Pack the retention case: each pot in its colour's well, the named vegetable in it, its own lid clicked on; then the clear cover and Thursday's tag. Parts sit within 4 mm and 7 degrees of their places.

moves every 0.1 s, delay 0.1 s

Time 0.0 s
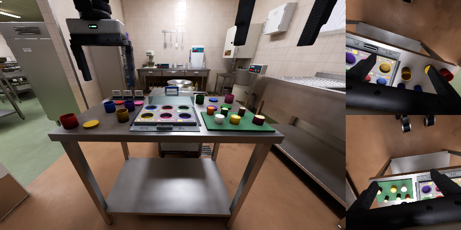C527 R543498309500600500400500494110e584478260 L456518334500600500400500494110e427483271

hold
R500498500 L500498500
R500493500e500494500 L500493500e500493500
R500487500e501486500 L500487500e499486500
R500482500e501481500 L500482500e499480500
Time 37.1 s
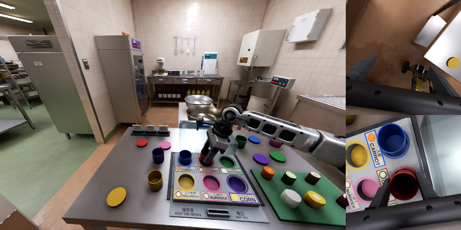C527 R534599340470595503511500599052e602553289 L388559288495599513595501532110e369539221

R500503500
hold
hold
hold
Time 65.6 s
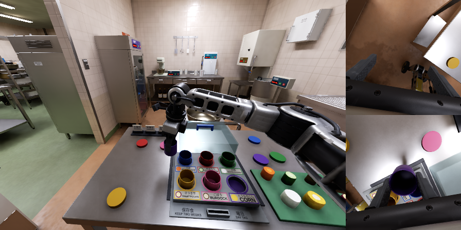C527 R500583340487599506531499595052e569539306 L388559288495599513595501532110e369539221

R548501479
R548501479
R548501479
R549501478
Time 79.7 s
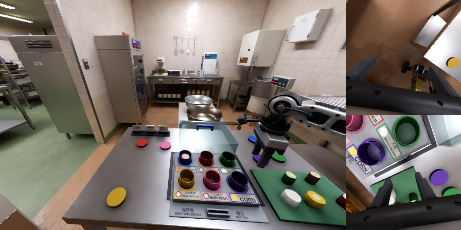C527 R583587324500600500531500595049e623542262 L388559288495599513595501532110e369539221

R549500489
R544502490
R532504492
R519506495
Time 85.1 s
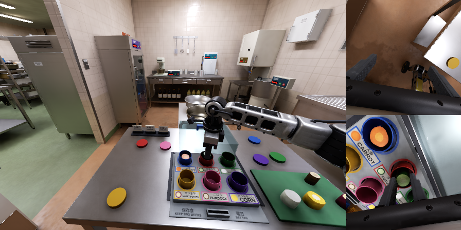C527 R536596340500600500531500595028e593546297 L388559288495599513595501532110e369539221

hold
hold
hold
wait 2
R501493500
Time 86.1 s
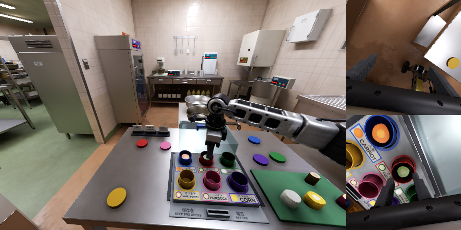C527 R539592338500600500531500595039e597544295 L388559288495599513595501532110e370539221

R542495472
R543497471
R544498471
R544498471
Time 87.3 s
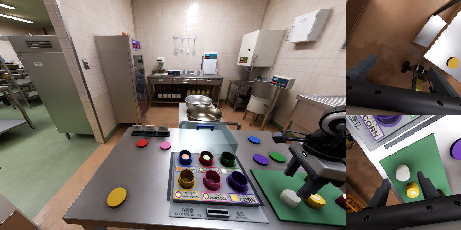C527 R592589303500600501531499595058e629540241 L388559288495599513595501532110e369539221

hold
hold
hold
R500506500
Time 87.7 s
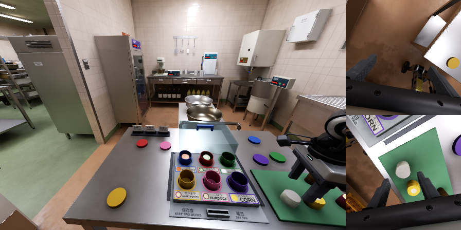C527 R593590302500600500531500595058e629539239 L388559288495599513595501532110e369539221

R500513500
R500519500
R500521500499500500500
R500516500
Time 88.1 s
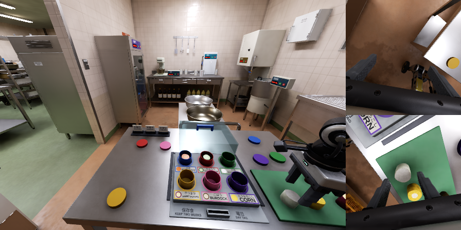C527 R593596302500600500531500595058e629540239 L388559288495599513595501532110e369539221

R500510500
R500505500
R500503500
hold
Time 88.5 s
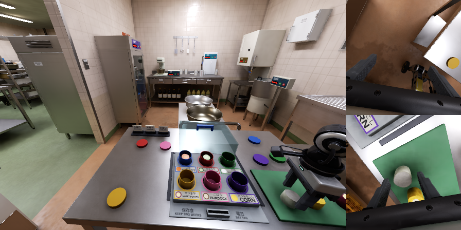C527 R593600302500600499531500595058e629540240 L388559288495599513595501532110e369539221

hold
R500500500500500500477
hold
hold
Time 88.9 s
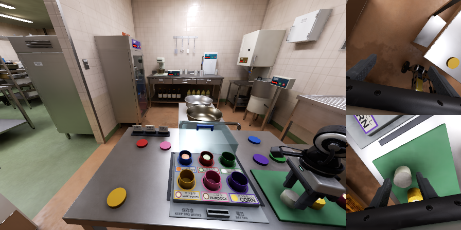C527 R593601302500600499531501595038e629540240 L388559288495599513595501532110e369539221

hold
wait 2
R500494500
R498488501
R490483510
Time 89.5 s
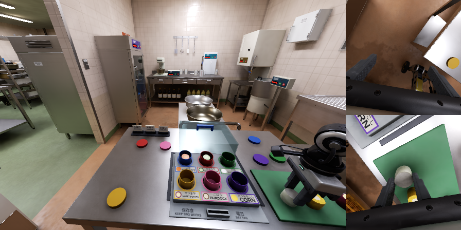C527 R593599302500600499531501595038e629540240 L388559288495599513595501532110e369539221

R481481521
R473483529
R469486533e488503548
R467488535e484500549
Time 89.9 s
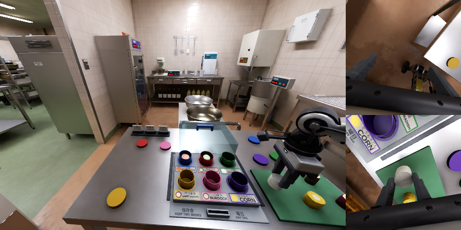C527 R582591314500600499531501595038e625542257 L388559288495599513595501532110e369539221

R467489535
R467489535
R468489534
R469491532500500500500
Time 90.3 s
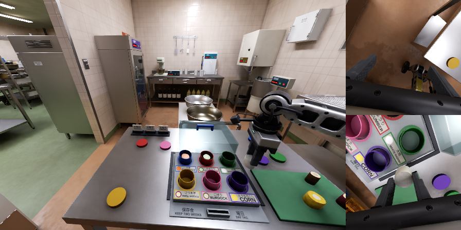C527 R570586327500600499531501595038e618541272 L388558288495599513595501532110e369539221

R473493528
R481497520
R489500512
R495501506
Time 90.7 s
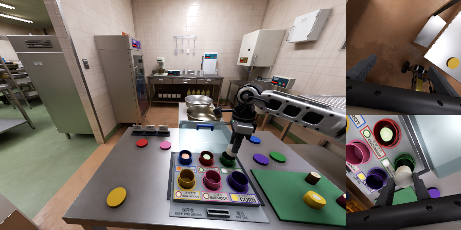C527 R559584339500600499531501595038e607541287 L388559288495599513595501532110e369539221

hold
hold
hold
R501505499
R501510498
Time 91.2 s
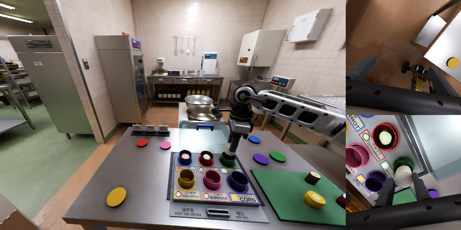C527 R559584339500600499531501595038e606541287 L388559288495599513595501532110e369539221

R500516499
R500520499
R500519499
R500514500
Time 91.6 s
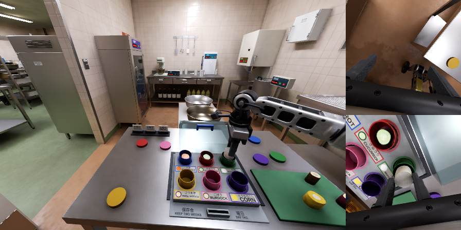C527 R559592338500600499531501595038e607544286 L388559288495599513595501532110e369539221

R500509500
R500506500
R500503500
R500502500500500500510
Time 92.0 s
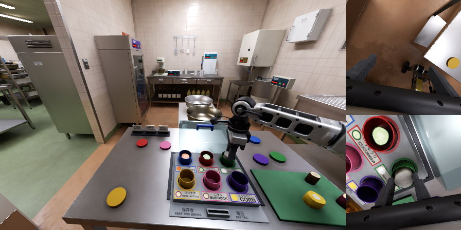C527 R559595338500600499531501595038e607545286 L388559288495599513595501532110e369539221

hold
hold
hold
hold
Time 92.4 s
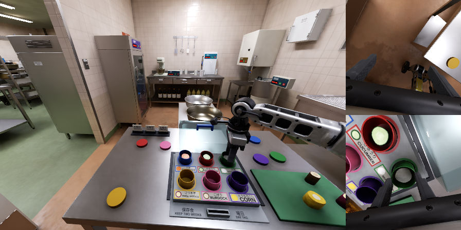C527 R559596338500600499531501595048e607545286 L388559288495599513595501532110e369539221

hold
R500494500
R503489499
R515487492
R529488485501500500509
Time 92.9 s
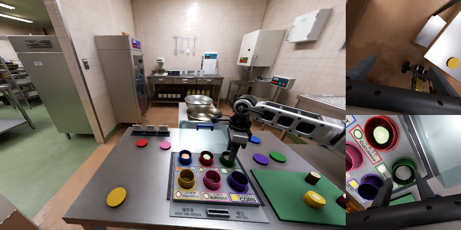C527 R562592337500600499531501595048e609544284 L388559288495599513595501532110e369539221

R539492480
R543496478
R544498477
R544498477
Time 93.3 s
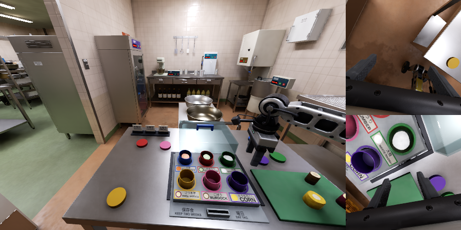C527 R577590329500600500531500595057e618543273 L388559288495599513595501532110e369539221

R544498477
R544499477
R544499477
R544498477
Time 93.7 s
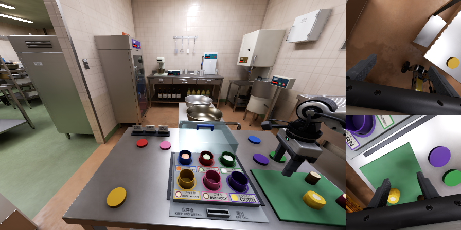C527 R597589318500600500531500595057e626541255 L388559288495599513595501532110e369539221

R545498477
R545499477
R544499477
R543499477
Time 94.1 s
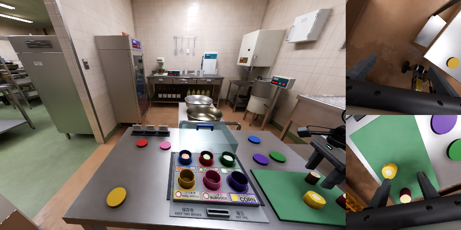C527 R619588307500600500531500595057e629539236 L388559288495599513595501532110e369539221

R541500479e501499476
R536502482e500502481
R525504487
R514506492
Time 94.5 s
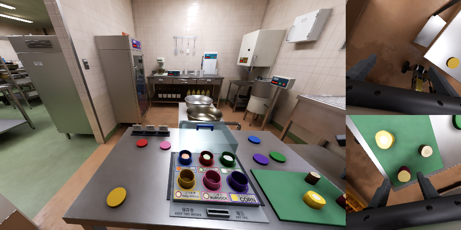C527 R633589299500600500531500595057e629539228 L388559288495599513595501532110e369539221

R506504497
hold
hold
hold
R499506500
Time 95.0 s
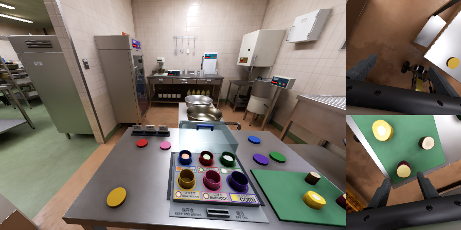C527 R636590298500600500531500595057e629539226 L388559288495599513595501532110e369539221

R499513501
R500518501
R500521501
R500517500
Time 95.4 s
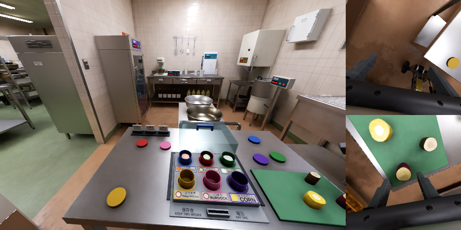C527 R635595298500600500531500595057e629538227 L388559288495599513595501532110e369539221

R500510500
R500505500
R500503500
hold
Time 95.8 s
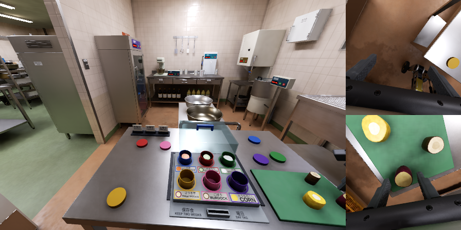C527 R635600298500600500531500595057e629538227 L388559288495599513595501532110e369539221

R500500500
R500500500500501500477
hold
hold
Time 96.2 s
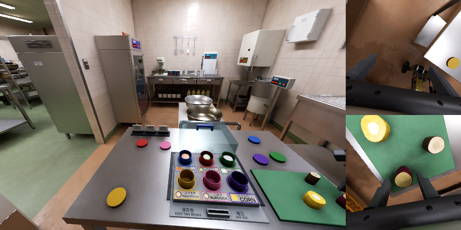C527 R635601298500600500532500595042e629538227 L388559288495599513595501532110e369539221

hold
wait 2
R500493500
R498485501
R489477502
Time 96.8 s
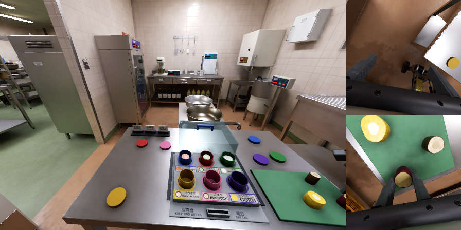C527 R635600298500600500532500595036e629538227 L388559288495599513595501532110e369539221

R477474503
R463480505
R452489507
R448494508
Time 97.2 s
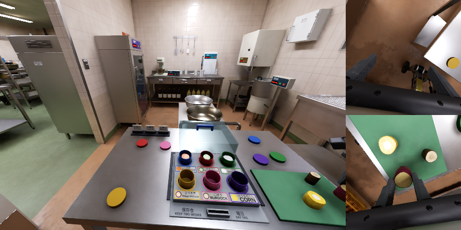C527 R626590300500600500532500595036e629538228 L388559288495599513595501532110e369539221

R448496508
R448497508
R447497508
R447497508
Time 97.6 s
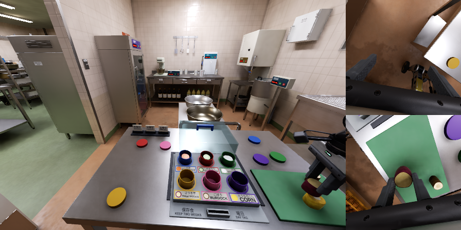C527 R603588303501600500532500595036e629539237 L388559288495599513595501532110e369539221

R448497508
R448497507e491502540 Le500501500
R448497507e488500543
R448496508e483500545
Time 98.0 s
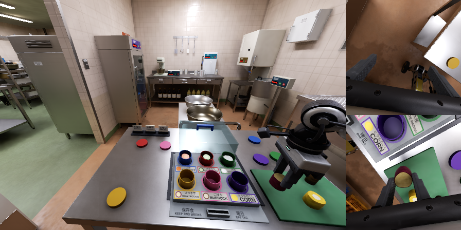C527 R579586307501600500532500595036e626541253 L388559288495599513595501532110e369539221

R448497508e479501546
R447497508e474500547
R447497508
R448496508
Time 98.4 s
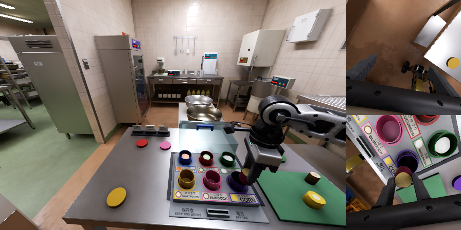C527 R556585310501600500532500595036e617541274 L388559288495599513595501532110e369539221

R448497508
R448497508
R448497507
R451498507
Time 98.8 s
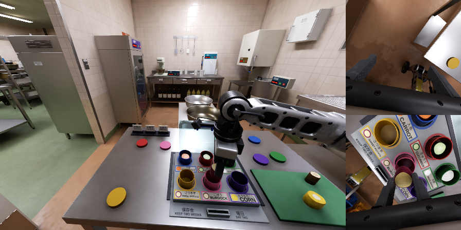C527 R530583314501600500532500595036e595540296 L388559288495599513595501532110e369539221

R456499507
R468501505
R481503502
R492502501
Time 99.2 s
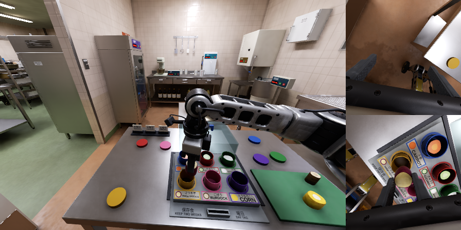C527 R513583317501600500532500595036e582540303 L388559288495599513595501532110e369539221

hold
hold
hold
R501505500
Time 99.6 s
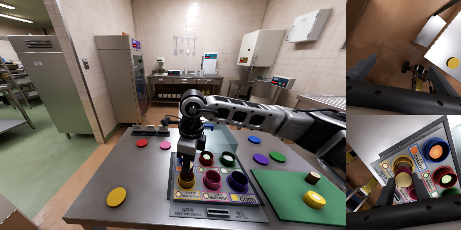C527 R512584317500600500532500595036e582540303 L388559288495599513595501532110e369539221

R501510500500499500500
R501516500e502505499
R500520500e503505499
R500519500e502508499
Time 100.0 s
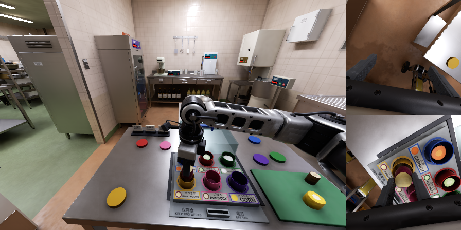C527 R512589317500600500531500595036e582542302 L388559288495599513595501532110e369539221

R500515500
R500509500
R500506499
R500503500
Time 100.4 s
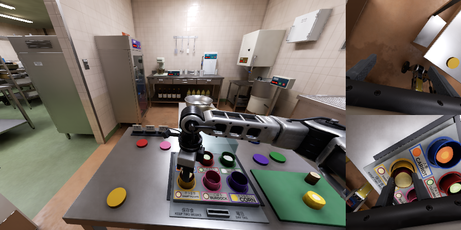C527 R512595317500600500531500595036e582545302 L388559288495599513595501532110e369539221

R500502500500500501511
hold
R500500500500500500500
hold
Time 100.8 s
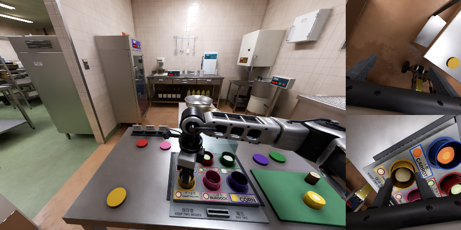C527 R512596317500600500531500595047e583546302 L388559288495599513595501532110e369539221

hold
hold
R501494500
R504488500
R519486500
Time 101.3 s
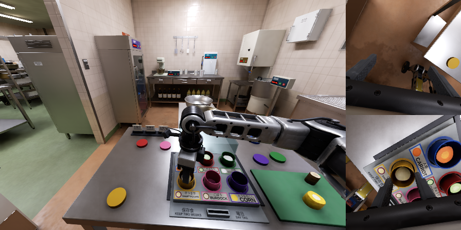C527 R513593317500600500531500595047e583544302 L388559288495599513595501532110e369539221

R536488501
R547493501
R551496501
R552498500
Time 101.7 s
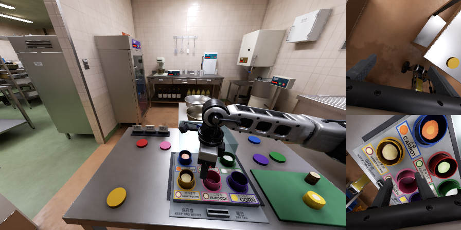C527 R532590317499600500531500595047e599543293 L388559288495599513595501532110e369539221

R553498500
R553498501
R552498501
R552498501
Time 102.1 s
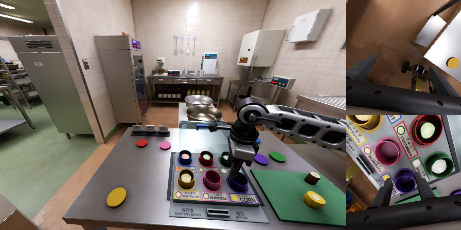C527 R552589318499600500531500595047e612543281 L388559288495599513595501532110e369539221

R552498501
R552498501
R553498501
R553498501
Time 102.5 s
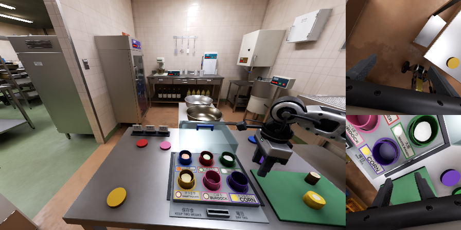C527 R576588318499600500531500595047e622542266 L388559288495599513595501532110e369539221

R552498501
R552498501
R552499500
R552499500
